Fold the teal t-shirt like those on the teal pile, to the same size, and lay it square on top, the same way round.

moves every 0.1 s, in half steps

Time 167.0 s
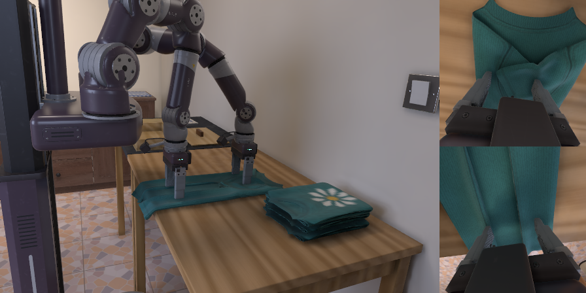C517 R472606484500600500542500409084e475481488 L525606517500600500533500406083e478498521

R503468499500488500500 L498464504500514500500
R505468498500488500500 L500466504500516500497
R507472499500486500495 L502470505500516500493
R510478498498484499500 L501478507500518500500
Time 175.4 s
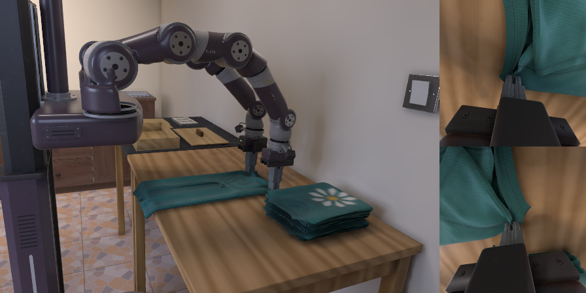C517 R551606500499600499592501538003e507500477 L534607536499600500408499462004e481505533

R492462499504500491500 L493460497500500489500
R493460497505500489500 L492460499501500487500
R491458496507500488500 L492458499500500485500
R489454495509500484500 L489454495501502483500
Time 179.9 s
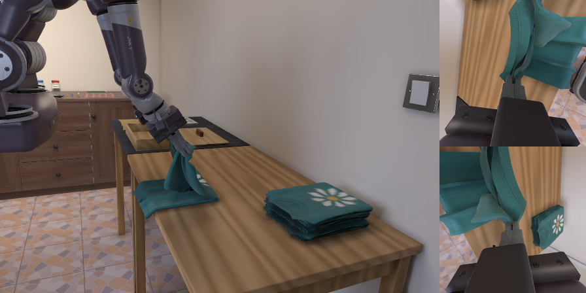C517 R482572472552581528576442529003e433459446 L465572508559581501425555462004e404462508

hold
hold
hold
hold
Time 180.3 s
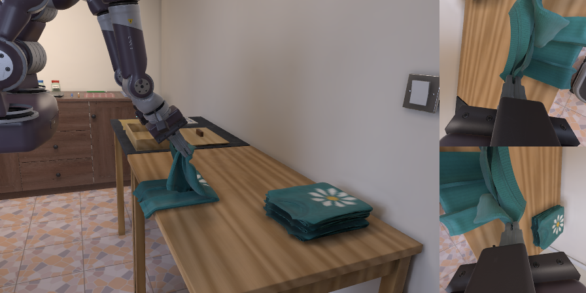C517 R482572472552581528576442529003e433459446 L466572508559581501425554462004e404462508

hold
hold
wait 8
R497498501
R494500504503500499500 L494500504
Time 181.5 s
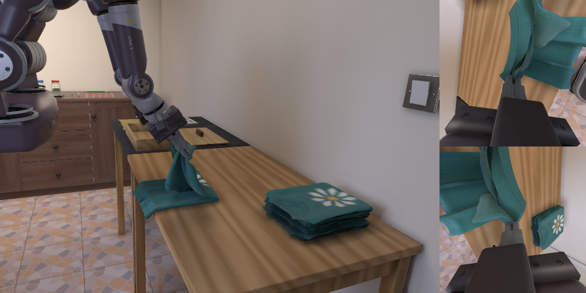C517 R482572472552581528576442529003e433459446 L466572508559581501425555462004e404462508

R490502509 L490502509501500498500
R485504511503498497500 L486502512502500496500
R483506510504498495500 L485506511502500494500
R482510506506498496500 L484510508502498494500
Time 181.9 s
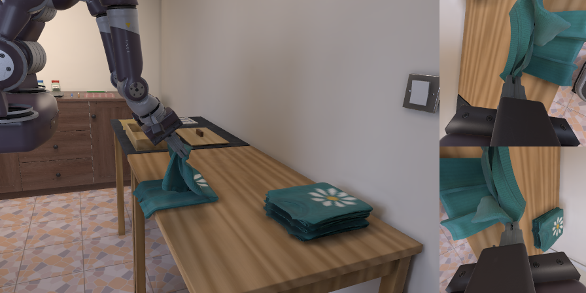C517 R479573474553579531574439528003e433461448 L463574511561579501427557462004e404462509

R482514501506500496500 L483512504503498493500
R482518497505500493500 L482520497502500490500
R482524492504500491500 L482526492502500490500
R481530490507500490500 L479530489500500489500
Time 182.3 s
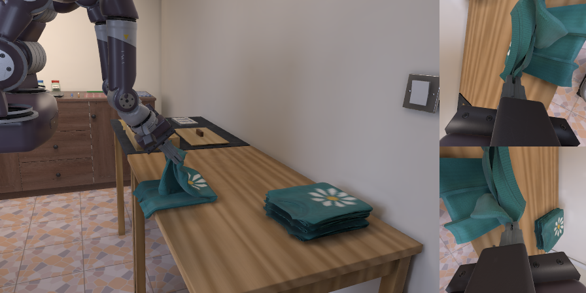C517 R475578473557575534571435526003e435466450 L459579510566575503431562463004e406467508

R478534486507500488500 L478534486501500487500
R477534484505500487500 L477534484501500487500
R474532480505500489500 L474532480501500487500
R473528478505500489500 L472530479498500488500
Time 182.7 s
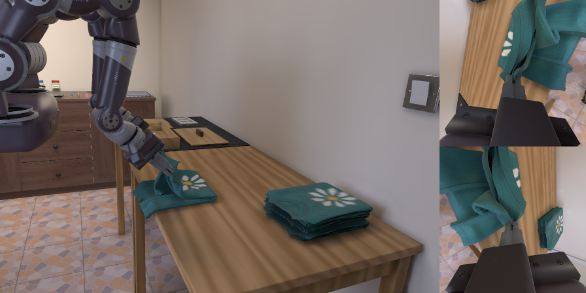C517 R470586470563569537566428523003e440477452 L454586506572569503437568463004e409476505

R474526478505500489500 L474528480498500488500
R478524484504502491500 L478526484500500489500
R479524487503502493500 L480522485501500492500
R481520488503500493500 L483520489501500492500
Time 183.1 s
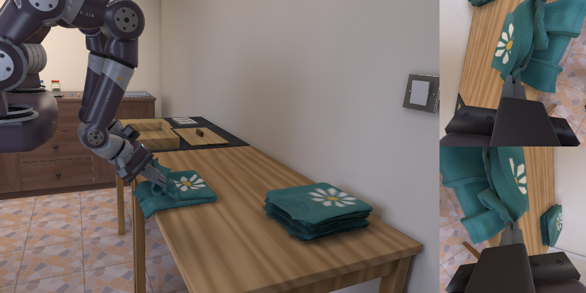C517 R466592466567564538561423520003e442488453 L450592502577564503442572463004e412486500

R484516491503500493500 L484518491501500492500
R487512495502500494500 L486514492500500494500
R487510495502500496500 L489510495502500496500
R493506497
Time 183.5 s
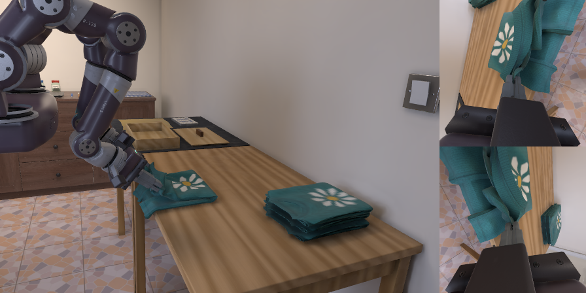C517 R463595465569561539558421519003e443496453 L447595501579561504444575464004e412492496

hold
L497498501
hold
hold
R494502498501500498500 L494502498500500496500
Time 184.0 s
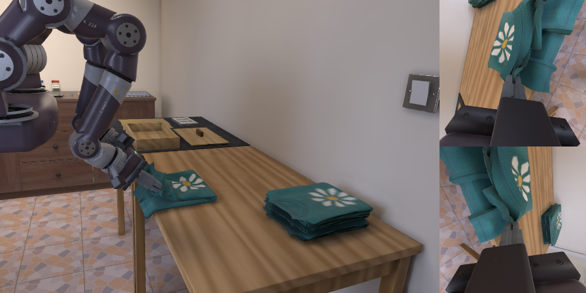C517 R463595465569560539558421519003e443496453 L447595501580560504445575464004e412492496

R491506496502500496500 L491506496
R489510495502500494500 L488512497500500496500
R487514495505500493500 L486514496502498494500
R489514495505500493500 L486514496503498493500
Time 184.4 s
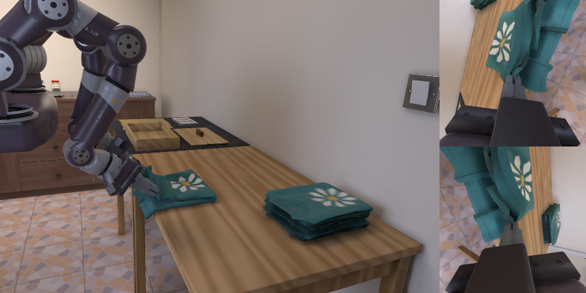C517 R461598464571557541555418517003e443502453 L445598500582557505448577464004e412497494

R490514493503500493500 L486514496503500493500
R489514495502500494500 L488514497501500492500
R489512495502500494500 L489512500503498493500
R493510497502500494500 L490512498502498494500
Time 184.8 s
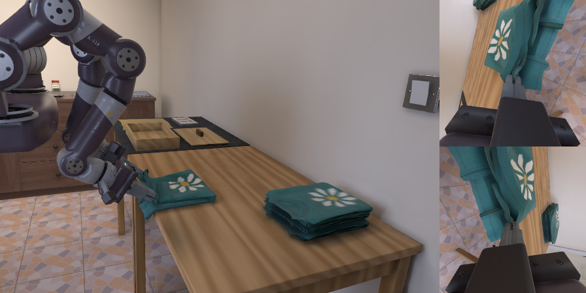C517 R459602462574553542552416515003e443509453 L443602499585553507452581465004e411504490

R493508497502500496500 L492510499502498496500
R494504498
L497500501501500498500
hold
